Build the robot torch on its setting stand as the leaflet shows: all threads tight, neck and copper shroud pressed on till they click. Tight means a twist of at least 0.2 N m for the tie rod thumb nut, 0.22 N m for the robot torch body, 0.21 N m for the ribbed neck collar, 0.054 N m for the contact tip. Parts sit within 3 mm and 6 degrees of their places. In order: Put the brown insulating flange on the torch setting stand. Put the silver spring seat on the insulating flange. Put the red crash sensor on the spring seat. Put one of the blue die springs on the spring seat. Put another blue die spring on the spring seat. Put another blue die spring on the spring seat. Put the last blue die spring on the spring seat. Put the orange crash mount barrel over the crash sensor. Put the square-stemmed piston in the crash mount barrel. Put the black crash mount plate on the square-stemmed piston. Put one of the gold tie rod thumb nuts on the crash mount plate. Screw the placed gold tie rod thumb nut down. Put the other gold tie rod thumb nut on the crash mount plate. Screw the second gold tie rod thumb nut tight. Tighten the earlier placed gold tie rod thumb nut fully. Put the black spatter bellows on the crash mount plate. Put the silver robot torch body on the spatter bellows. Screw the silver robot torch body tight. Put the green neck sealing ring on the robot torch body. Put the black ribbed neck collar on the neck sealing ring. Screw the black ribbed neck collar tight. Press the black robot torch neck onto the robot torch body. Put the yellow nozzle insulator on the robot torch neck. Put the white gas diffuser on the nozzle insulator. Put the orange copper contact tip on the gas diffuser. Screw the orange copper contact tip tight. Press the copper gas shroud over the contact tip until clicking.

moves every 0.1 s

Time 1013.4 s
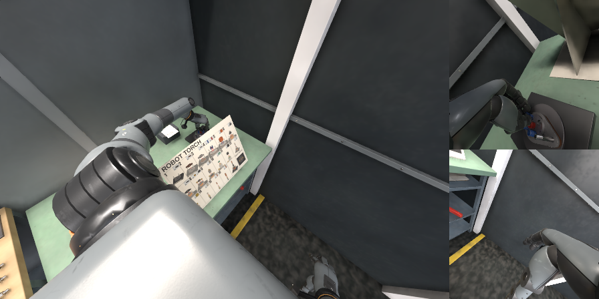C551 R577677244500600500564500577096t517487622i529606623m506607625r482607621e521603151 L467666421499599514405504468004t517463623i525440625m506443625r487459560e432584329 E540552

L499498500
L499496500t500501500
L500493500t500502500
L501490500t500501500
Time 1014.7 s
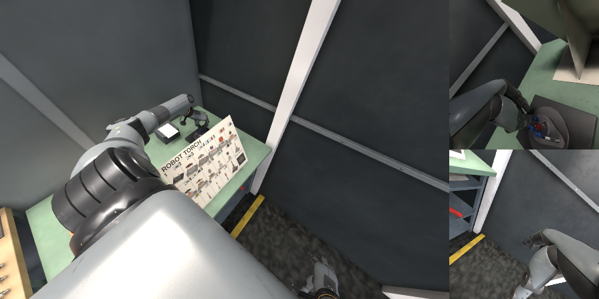C551 R577677244500600500564500577096t517487622i529606623m506607625r482607621e521603151 L467660421499599514405504468006t517463624i525440625m506441625r487459560e428581328 E540552

Lt500509500i501494500m500493500
Lr500501505
hold
hold
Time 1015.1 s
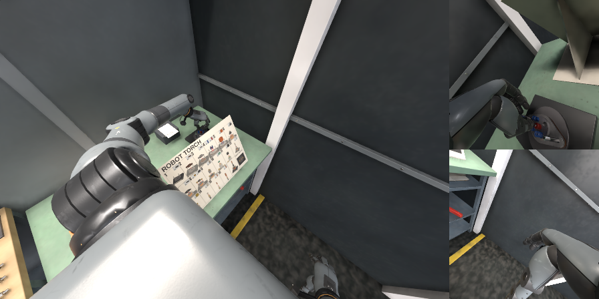C551 R577677244500600500564500577096t517487622i529606623m506607625r482607621e521603151 L467660421499599514405504468021t517471624i525435625m506434625r487460567e428581328 E540552

hold
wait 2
L500496500
L500486500e492490500
L500479500e488486500
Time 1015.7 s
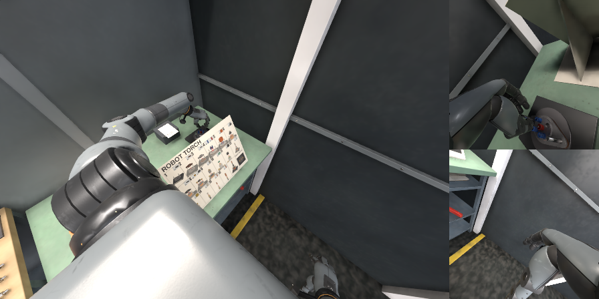C551 R577677244500600500564500577096t517487622i529606623m506607625r482607621e521603151 L467656421499599514405504468021t517472624i525435625m506434625r487460567e427579328 E540552

L500480499e490489500
L500485499e493492499
hold
hold
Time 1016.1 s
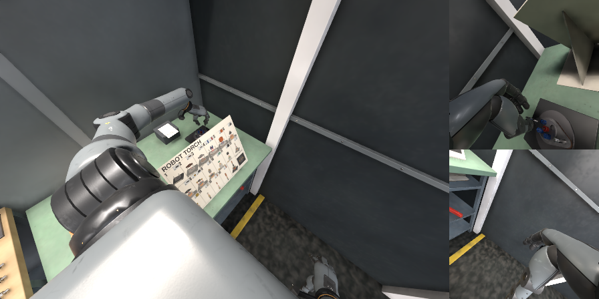C551 R577677244500600500564500577096t517487622i529606623m506607625r482607621e521603151 L467651421499599514405504468021t517472624i525435625m506434625r487460567e423575328 E540552

hold
hold
L500499500 B499500500
B493500500
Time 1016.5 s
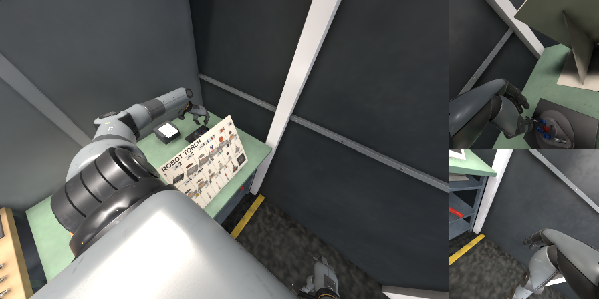C551 R577677244500600500564500577096t517487622i529606623m506607625r482607621e521603151 L467651421499599514405504468021t517472624i525435625m506434625r487460567e423575328 E540552

B484500499
B474500499
B464500499
B456500499
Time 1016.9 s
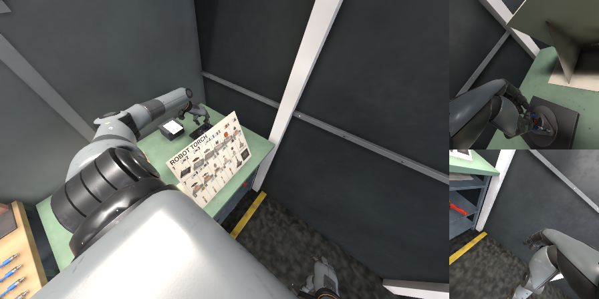C551 R577677244500600500564500577096t517487622i529606623m506607625r482607621e522603152 L466651420499599513405503468021t517472624i525435625m506434625r487460567e425575329 E540552

B449500498
B443500498
B438500498
B435500497
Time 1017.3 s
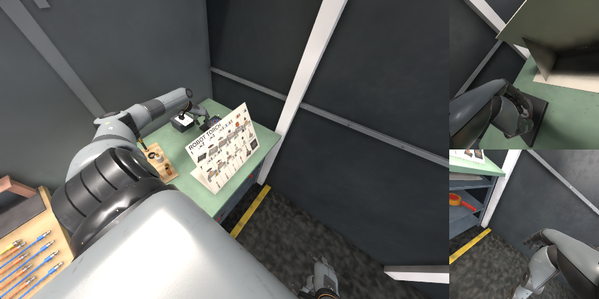C551 R577677244500600500564500577096t517487622i529606623m506607625r482607621e523603153 L466651420499599514405504468021t517472624i525435625m506434625r487460567e425575330 E540552

B433500497
B432500497
B432500497
B435500497
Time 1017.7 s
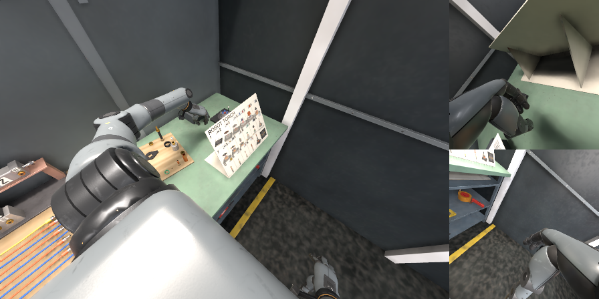C551 R577677244500600500564500577096t517487622i529606623m506607625r482607621e524603154 L467651421499599514405504468021t517472624i525435625m506434625r487460567e426576331 E540552

B439500498
B443500498
B450500498
B457500498
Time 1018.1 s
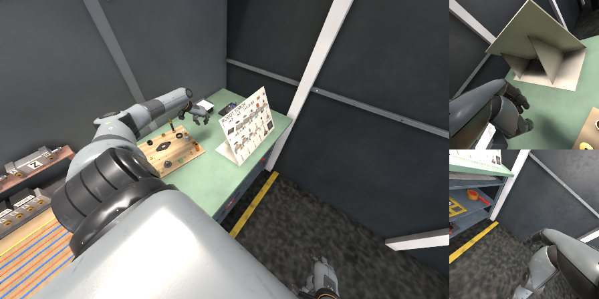C551 R577677244500600501564499577096t517487622i529606623m506607625r482607621e523603153 L467651421499599514405504468021t517472624i525435625m506434625r487460567e425576330 E540552

B465500499
B473500499
B483500499
hold
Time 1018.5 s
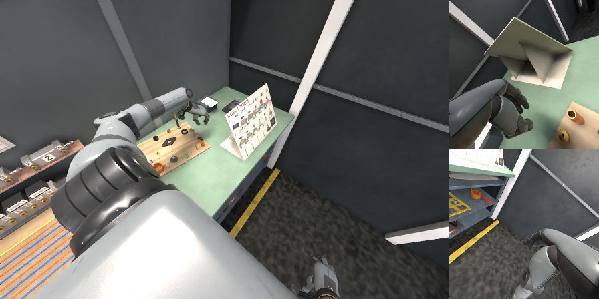C551 R577677244501600501564499577096t517487622i529606623m506607625r482607621e522603152 L467651421500599514405504468021t517472624i525435625m506434625r487460567e424576329 E540552

hold
hold
hold
hold
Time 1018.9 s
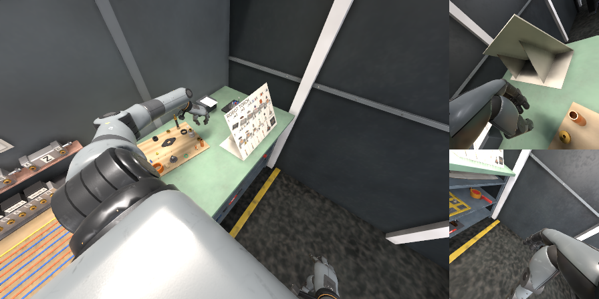C551 R577677244500600500564500577096t517487622i529606623m506607625r482607621e521603150 L466651420499599514405504468021t517472624i525435625m506434625r487460567e423575327 E540552

hold
hold
hold
hold
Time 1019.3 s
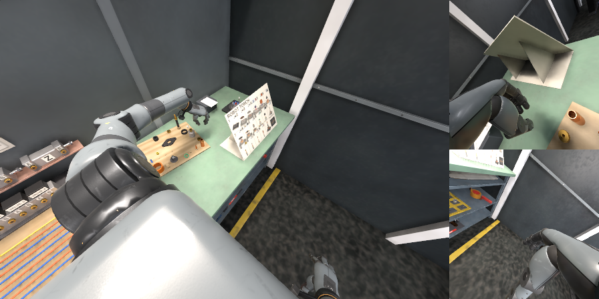C551 R577677244500600500564500577096t517487622i529606623m506607625r482607621e521603151 L467651421499599514405504468021t517472624i525435625m506434625r487460567e423575328 E540552

hold
L494500496500494500500
L488501492501487500500
L485502489501484500500
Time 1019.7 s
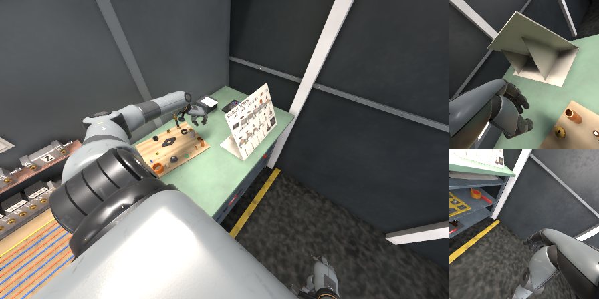C551 R577677244500600500564500577096t517487622i529606623m506607625r482607621e521603151 L463652418497599514410504456021t517472624i525434625m506434625r487460567e419573325 E540552

L485502488501483499500
L486502490501484499500
L487502491500485500500
L488502491500486500500
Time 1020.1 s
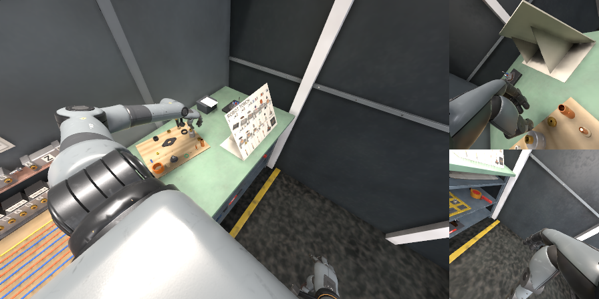C551 R577677244500600500564500577096t517487622i529606623m506607625r482607621e521603151 L457652414494599514423504436021t517472624i525434625m506434625r487460567e411566321 E540552

L488502491501486500500
L489502491501486500500
L490502490500487499500
L489503491500486499500
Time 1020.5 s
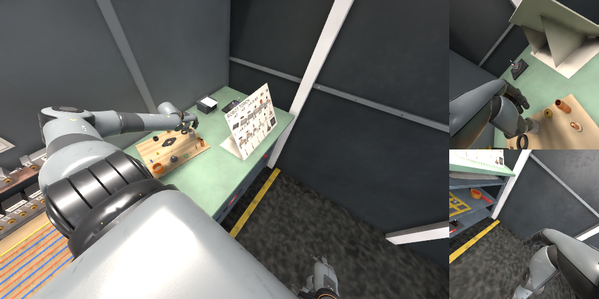C551 R577677244500600500564500577096t517487622i529606623m506607625r482607621e521603151 L452653410492599513438505422021t517472624i525434625m506434625r487460567e406563316 E540552

L487503491501485500500
L481504487501479500500
L474505482501471500500
L468505479501466501500e492533464
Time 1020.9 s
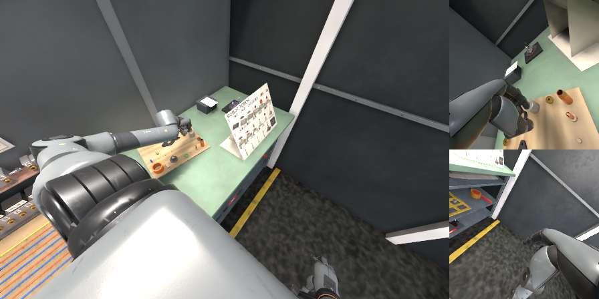C551 R577677244500600500564500577096t517487622i529606623m506607625r482607621e521603151 L442655403488599510470506405021t517472624i525434625m506434625r487460567e401575304 E540552

L466505477501463501500e497530467
L466506477501461501500e502529472
L466507477501461502500e505526478
L467507477501462502500e507522484
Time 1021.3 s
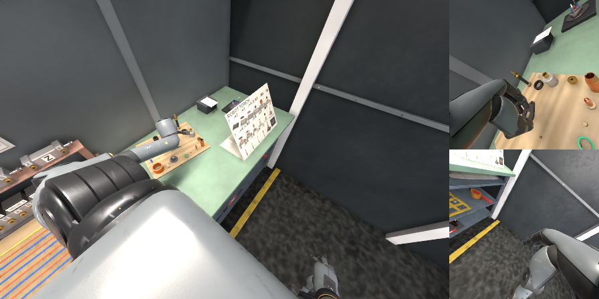C551 R577677244500600500564500577096t517487622i529606623m506607625r482607621e521603151 L427657393483598503527508404021t517472624i525434625m506434625r487460567e400587291 E540552

L466507476500462502500e509520489
L466507476499461502500e511519493
L466508476499461502500e513519497
L467508477499462502500e514517500
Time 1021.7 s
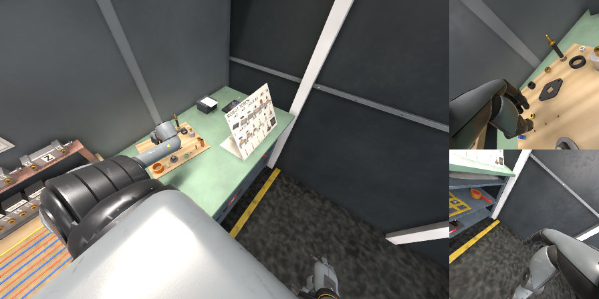C551 R577677244500600500564500577096t517487622i529606623m506607625r482607621e521603151 L412660383482598493575509435021t517472624i525434625m506434625r487460567e405595287 E540552

L467509477499462502500e515516502
L469509479499464501500e515514505
L472509480498468501500
L479508484498475501500
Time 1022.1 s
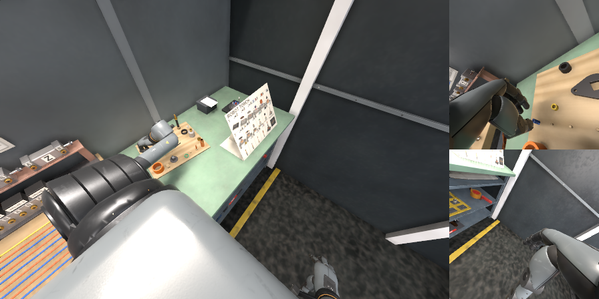C551 R577677244500600500564500577096t517487622i529606623m506607625r482607621e521603151 L398663374487598484597510479021t517472624i525434625m506434625r487460567e410601288 E540552

L486508489499482501500
L494505495499491500500
L499502498
hold
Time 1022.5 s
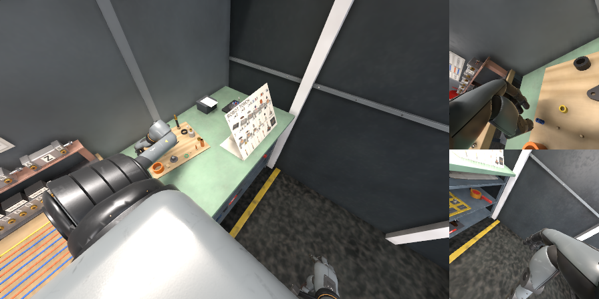C551 R577677244500600500564500577096t517487622i529606623m506607625r482607621e521603151 L396665371489598482599510491021t517472624i525434625m506434625r487460567e413603289 E540552

hold
hold
L500510501
L501519501
L501520500
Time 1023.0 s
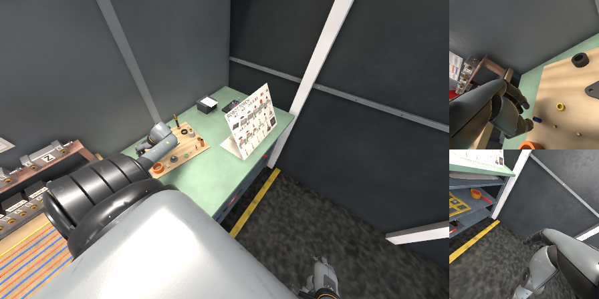C551 R577677244500600500564500577096t517487622i529606623m506607625r482607621e521603151 L396669372489598482599510491021t517472624i525434625m506434625r487460567e414604290 E540552

L501517500
L500513500
L500509500
hold
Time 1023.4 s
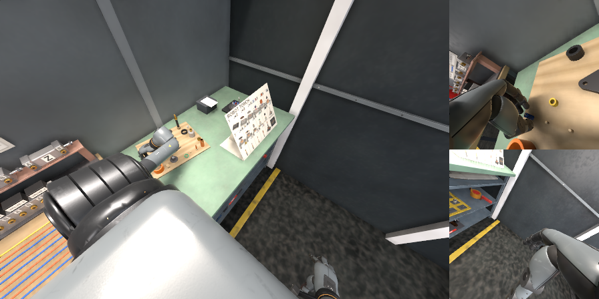C551 R577677244500600500564500577096t517487622i529606623m506607625r482607621e521603151 L396675371489598482599510491021t517472624i525434625m506434625r487460567e417605291 E540552

L500501500
hold
hold
Lt500495500i500504500m500504500
Lt500493500i499506500m500506500
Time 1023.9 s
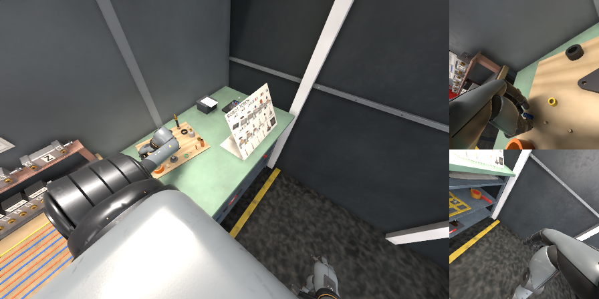C551 R577677244500600500564500577096t517487622i529606623m506607625r482607621e521603151 L396676372489598482599510491017t517469624i525436625m506436625r487460567e417605291 E540552

L500500499t500493500i499506500m500506500
Lt500494499i499506499m500507499
Lt500494500i499506500m500506500
Li499505500m500506500
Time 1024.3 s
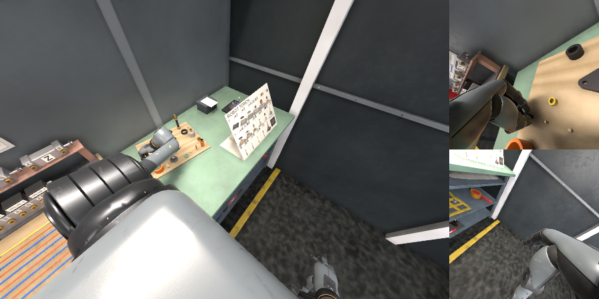C551 R577677244500600500564500577096t517487622i529606623m506607625r482607621e521603151 L396676371489598482599510491003t516463624i524443625m506444625r487460567e417605291 E540552

Lt500501500i500500499m500506500
Lt501496498i500502499m500502498r500500499
Lt501494498r500500497
Lt501494498m500499499
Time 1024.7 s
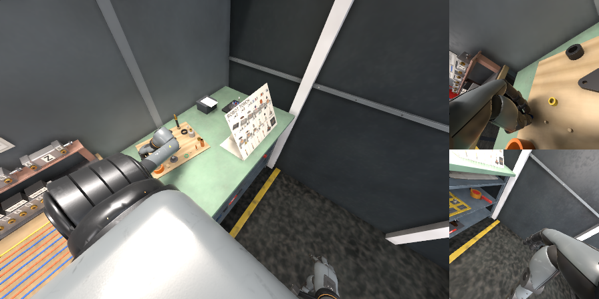C551 R577677244500600500564500577096t517487622i529606623m506607625r482607621e521603151 L396676371489598482599510491001t517462624i524444625m506445625r487460565e417605291 E540552

Lt500496499m500501499r500500497
Lt500497499
Lr500499498
hold
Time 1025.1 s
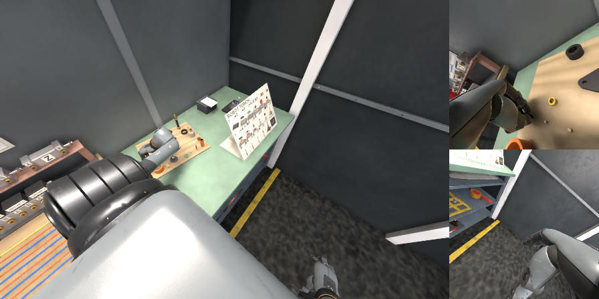C551 R577677244500600500564500577096t517487622i529606623m506607625r482607621e521603151 L396676371489598482599510491001t517462623i524444625m506444625r487459562e417605291 E540552

L501497500
L501493500
L500490500
L500488500
